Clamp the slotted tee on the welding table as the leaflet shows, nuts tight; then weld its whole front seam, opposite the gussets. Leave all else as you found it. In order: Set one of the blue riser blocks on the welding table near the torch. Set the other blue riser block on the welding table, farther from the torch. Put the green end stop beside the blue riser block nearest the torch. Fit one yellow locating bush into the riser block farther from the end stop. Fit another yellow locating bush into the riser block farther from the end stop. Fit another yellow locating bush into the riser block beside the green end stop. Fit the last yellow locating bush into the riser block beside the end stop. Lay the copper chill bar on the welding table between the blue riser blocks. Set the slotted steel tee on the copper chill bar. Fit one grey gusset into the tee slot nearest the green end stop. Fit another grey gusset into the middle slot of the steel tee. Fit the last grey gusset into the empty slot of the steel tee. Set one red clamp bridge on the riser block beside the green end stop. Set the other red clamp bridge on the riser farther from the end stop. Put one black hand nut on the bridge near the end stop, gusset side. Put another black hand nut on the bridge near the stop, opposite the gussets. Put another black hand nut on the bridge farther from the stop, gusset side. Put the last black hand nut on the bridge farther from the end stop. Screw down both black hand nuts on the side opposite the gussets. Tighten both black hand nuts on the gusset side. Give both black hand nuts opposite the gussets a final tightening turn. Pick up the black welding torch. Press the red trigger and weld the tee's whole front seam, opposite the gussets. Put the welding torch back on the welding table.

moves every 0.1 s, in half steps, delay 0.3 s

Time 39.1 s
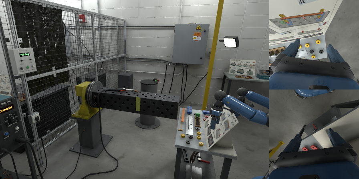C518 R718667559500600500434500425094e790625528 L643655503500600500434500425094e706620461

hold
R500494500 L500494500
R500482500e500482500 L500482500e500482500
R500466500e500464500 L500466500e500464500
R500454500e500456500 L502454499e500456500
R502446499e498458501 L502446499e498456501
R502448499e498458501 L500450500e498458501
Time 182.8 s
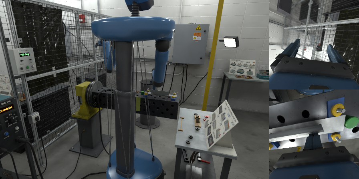C518 R553649677500600500405500531006e550600597 L395533739458542580411500454094e430584672

R500500500
hold
hold
hold
R500500500500500500511
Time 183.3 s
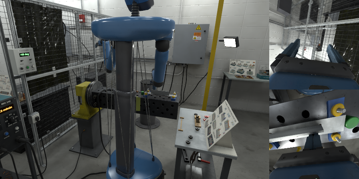C518 R553649677500600500405500531006e550600597 L394533739458542580411500454094e430584672

hold
hold
hold
hold
R501480499
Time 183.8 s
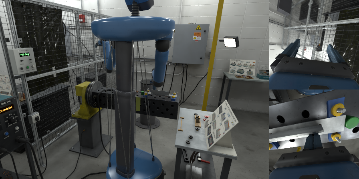C518 R553649677500600500405500531014e550599597 L395533739458542580411500454094e430584672

R500452497500500500512
R510446476500504500500
R526462438500510500500
R548482414503518500500
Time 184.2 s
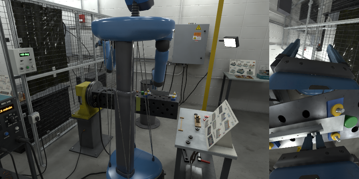C518 R553646676500600500405500531023e550599597 L395533739458542580411500454094e430584672

R565496409506526500500
R576504409504530499500
R579508412501534499500
R578510411500538500500
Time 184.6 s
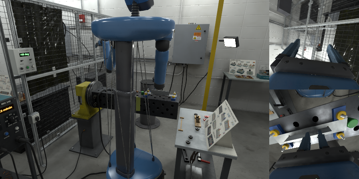C518 R560639663500600502408499540029e552603588 L394533740458542580411500454094e430584672

R575512411497540500500
R574516409494542500500
R571520406494544500500
R572524408496548501500
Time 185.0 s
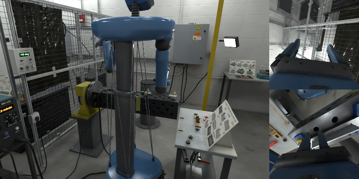C518 R575640646500600504420498560029e552606571 L395533739458542580411500454094e430584672

R578528413497550500500
R579534418497550500500
R579540421497550500500
R580544425499550499500
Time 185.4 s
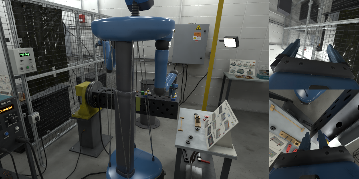C518 R593645624500600501448499585029e549607561 L394533739458542580411500454094e430584672

R580548428499548499500
R582550429499546499500
R583554433499544499500
R584556438497540497500
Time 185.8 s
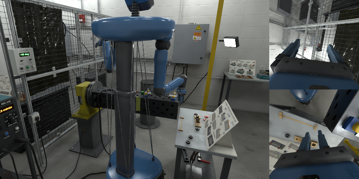C518 R610654608499600500482499598029e547607560 L394533739458542580411500454094e430584672

R586556439497538497500
R586554448500532497500
R584552457500526497500
R574544470499518499500
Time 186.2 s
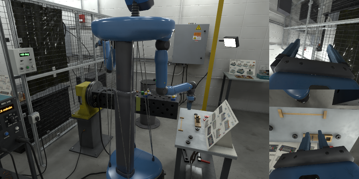C518 R628666594499600500514500599029e553607564 L394533739458542580411500454094e430584672

R560536484499510499500
R538522494
R514508497500502500500
hold
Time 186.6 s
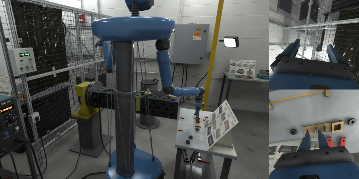C518 R645676586500600500530500595029e567605566 L395533739458542580411500454094e430584672

R499500499
hold
R501514501
R503534503500498497500
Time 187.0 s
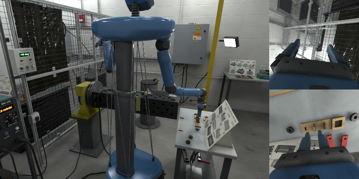C518 R648678586499600500532500595029e572604567 L395533739458542580411500454094e430584672

R503546503
R501546501
R500538500
R499528499
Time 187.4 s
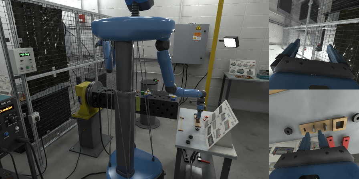C518 R648682586500600500531500595029e573603568 L394533739458542580411500454094e430584672

R499516499
hold
hold
R500500500500500500472
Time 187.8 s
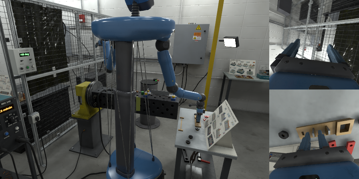C518 R648690586501600500531500595029e576603568 L395533739458542580411500454094e430584672

R500500500
hold
hold
hold
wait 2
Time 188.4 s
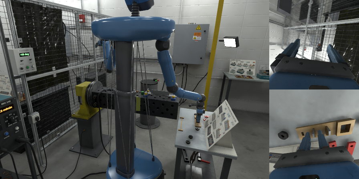C518 R648691586501600500531500595022e576602568 L395533739458542580411500454094e430584672

hold
R504468501
R507436504
R510414519500494500500
R511406537500488500500
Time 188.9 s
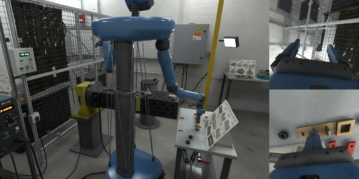C518 R648691586501600500531500595006e576602568 L395533739458542580411500454094e430584672

R508404557499480501500
R499408571500474503500
R487418582501470501500
R480426589500466500500
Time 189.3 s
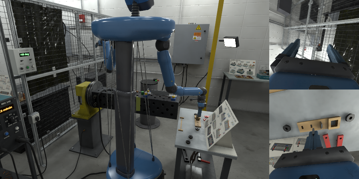C518 R651674590502600500527500596006e574603569 L395533739458542580411500454094e430584672

R470434593499464501500
R462440596500462503500
R455448597501462501500
R449452594500462500500
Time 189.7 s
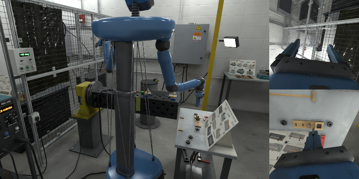C518 R649656607501600500505500600006e575602574 L395533739458542580411500454094e430584672

R442458592500460500500
R438462591501460501500
R431466589501460501500
R428470587501460499500
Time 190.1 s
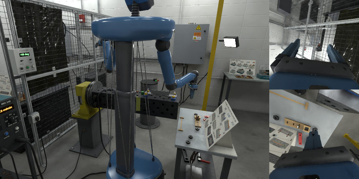C518 R639644628501600500476501597006e575601581 L395533739458542580411500454094e430584672

R425474587503460497500
R422478584504462499500
R415484577504462499500
R408488569504460499500
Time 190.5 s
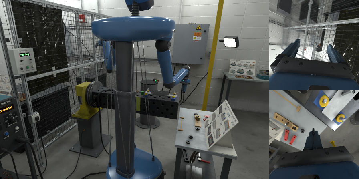C518 R626637645501600500451501587006e573599589 L395533739458542580411500454094e430584672

R401492562503460500500
R396498554500462500500
R392508538497464500500
R392520524494464503500
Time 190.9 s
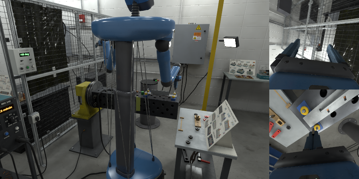C518 R608633663503600503428500569006e568598596 L395533739458542580411500454094e430584672

R401536507494470503500
R418548493497476503500
R448552486497486503500
R479548487
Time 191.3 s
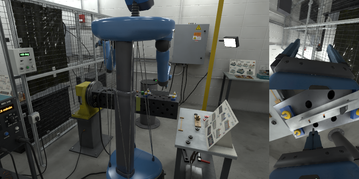C518 R582635674502600502409501542006e560598599 L394533739458542580411500454094e430584672

R494528494
hold
hold
hold
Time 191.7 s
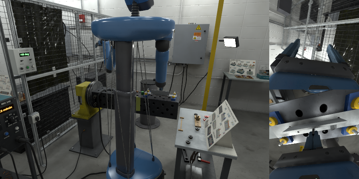C518 R570645672501600500405501531006e555600595 L394533739458542580411500454094e430584672

hold
R500500494500498500500
R497504491501498501500
R497508494
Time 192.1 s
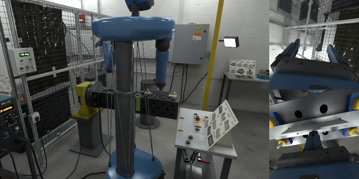C518 R570646672501600500405501532006e555600595 L395533739458542580411500454094e430584672

R500510497
R501510499
R500510500
R500510500
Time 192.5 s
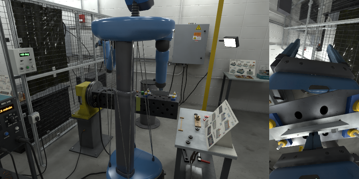C518 R569647671500600500405500531006e555601593 L395533739458542580411500454094e430584672

R500508500
hold
hold
hold
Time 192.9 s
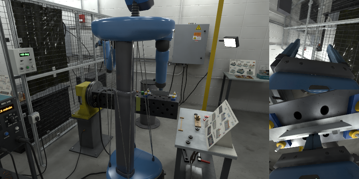C518 R569650671500600500405500531006e555601593 L394533739458542580411500454094e430584672

R501500501500500500500
hold
hold
hold
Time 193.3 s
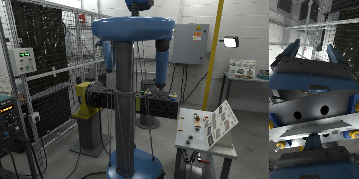C518 R569650671500600501405500531006e555601593 L394533739458542580411500454094e430584672

R500500500
hold
hold
hold
hold
R500500500500500500511
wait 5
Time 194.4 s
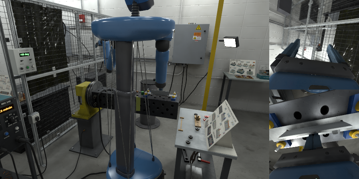C518 R569650671500600501405500531006e555601593 L395533739458542580411500454094e430584672

R500486500
R500456497
R516438496500506500512
R551440495503520500500
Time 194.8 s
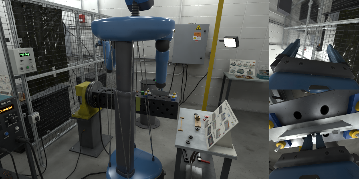C518 R569650671500600501405500531017e555601593 L395533739458542580411500454094e430584672

R584454489503532500500
R604478475501540499500
R610498461500544500500
R607508449499544501500
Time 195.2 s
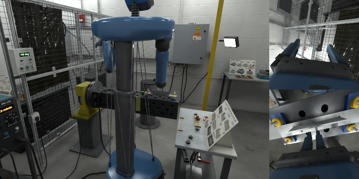C518 R574639671500600502407500537017e557600594 L394533739458542580411500454094e430584672

R604512441496544501500
R601518438497546500500
R597522436499546499500
R593524432499544499500
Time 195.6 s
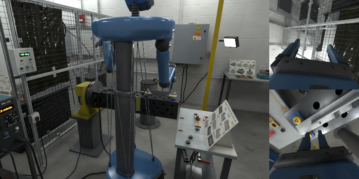C518 R595636664500600502421499561029e564600593 L395533739458542580411500454094e430584672

R590528426499544499500
R586532422500544500500
R579536418500544500500
R573538415499542499500
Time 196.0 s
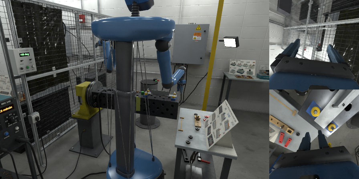C518 R617640651500600501446499584029e570600588 L394533739458542580411500454094e430584672

R568542412499542499500
R561546410500542497500
R554552409500540497500
R545558409499538499500
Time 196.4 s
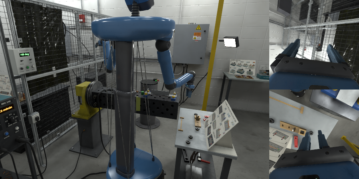C518 R637649631499600500481500598029e575601582 L395533739458542580411500454094e430584672

R535566413500536500500
R524572424500532500500
R512572441499524499500
R503564463499514499500
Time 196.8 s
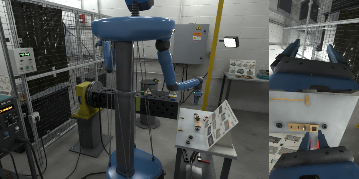C518 R648659613500600501509499600029e577601576 L395533739458542580411500454094e430584672

R497546483499506499500
R497522494
hold
R500500500
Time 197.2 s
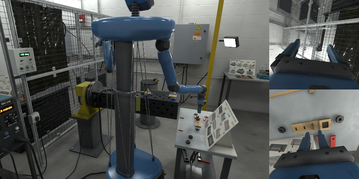C518 R652676597499600500531500595029e579601572 L395533739458542580411500454094e430584672

hold
R500508500
R500528500
R500542500501498499500
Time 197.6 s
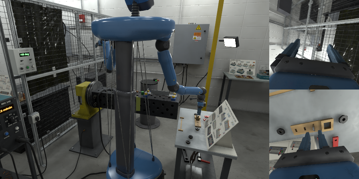C518 R652679597500600500531500595029e578601572 L395533739458542580411500454094e430584672

R500544500
R500538500500500500500
R500528500
R499518499
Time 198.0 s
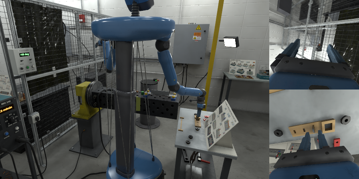C518 R652684597500600500531500595029e580601572 L395533739458542580411500454094e430584672

hold
R500500500
R500498500500500500472
hold
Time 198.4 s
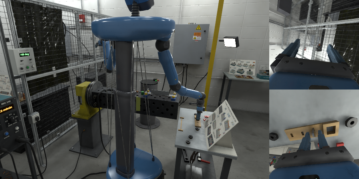C518 R652691597500600500531500595029e583600573 L395533739458542580411500454094e430584672

hold
hold
R500500500
hold
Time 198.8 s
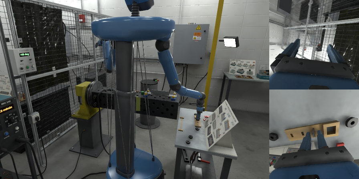C518 R652691597500600500531500595025e583600573 L395533739458542580411500454094e430584672

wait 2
R503470503
R504440507500498500500
R504418524500490500500
R501408544500480500500
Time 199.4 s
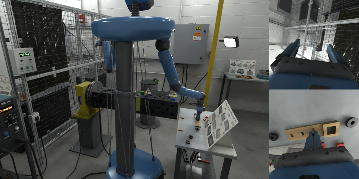C518 R652690597500600500531500595006e583600573 L395533739458542580411500454094e430584672

R495410564500472500500
R486416578500466500500
R478424583499460501500
R469430586500458503500
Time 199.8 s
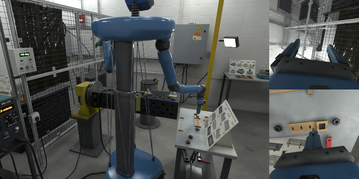C518 R653672604501600500521499598006e579601573 L394533739458542580411500454094e430584672

R460434589501458501500
R453440587500456500500
R446444585500456500500
R441448583501456501500
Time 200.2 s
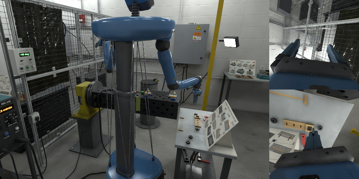C518 R647656622500600500491500600006e579600579 L395533739458542580411500454094e430584672

R434452581501454501500
R428456578500452500500
R422462575500452500500
R417466572500454500500
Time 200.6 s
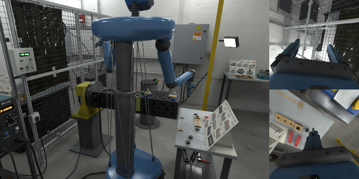C518 R637645638501600500462500593006e577599586 L395533739458542580411500454094e430584672

R413472568501454501500
R409478564503452500500
R403490555503452500500
R399504542500454500500
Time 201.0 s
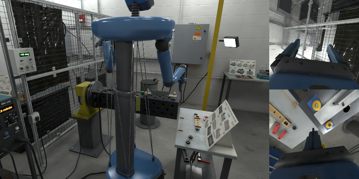C518 R617635657501600500429501570006e573598593 L395533739458542580411500454094e430584672

R405524520499462501500
R419542500499472501500
R449550491499484501500
R478546491499494501500
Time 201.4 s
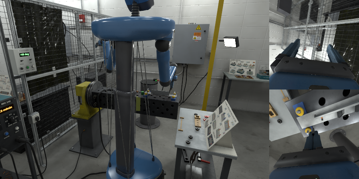C518 R596635668501600501409501541006e566598597 L395533739458542580411500454094e430584672

R494528494
hold
hold
hold
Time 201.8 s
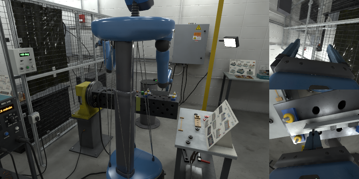C518 R586645667500600500405500531006e560601593 L394533739458542580411500454094e430584672

hold
R499500496
R497504494
R497508497
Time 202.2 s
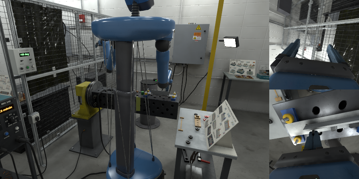C518 R586645667500600500405500531006e560601592 L395533739458542580411500454094e430584672

R499510499
R499510499
R500510500
R500510500
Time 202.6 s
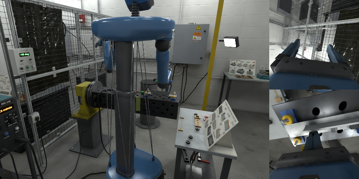C518 R586646666500600500405500531006e560601592 L395533739458542580411500454094e430584672

R500510500
R500510500
hold
hold
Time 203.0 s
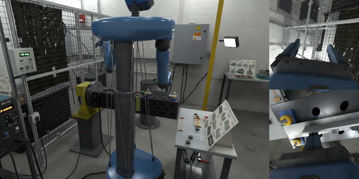C518 R586649666500600500405500531006e560601591 L395533739458542580411500454094e430584672

hold
R501500501
hold
hold
hold
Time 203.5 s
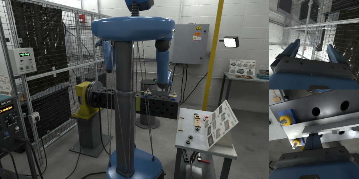C518 R586649666500600500405500531006e560601591 L394533739458542580411500454094e430584672

R500500500
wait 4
R500500500500500500511
hold
hold
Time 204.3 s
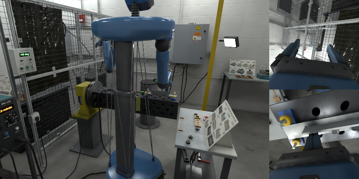C518 R586649666500600500405500531006e560601591 L395533739458542580411500454094e430584672

hold
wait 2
R500486500
R500462497
R516446496501504499519
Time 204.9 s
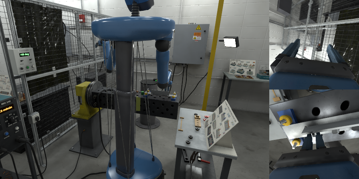C518 R586649666500600500405500531017e560601591 L395533739458542580411500454094e430584672

R550446494503516494500
R582458487503528492500
R602476479503536489500
R608490473502540487500
